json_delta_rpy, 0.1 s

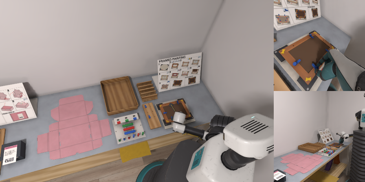R 211 -400 53, 30 5 -95, -46 -86 -19, 2, tips 16 33 124, 16 56 125, 7 45 63, -10 43 56, -22 42 51. Base. Camera 256 311 1292, 22 -53 -82, -89 -46 6

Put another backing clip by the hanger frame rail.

{"arm": {"position": {"x": -1.7, "y": -0.4, "z": -1.0}, "grip": 0.00}}
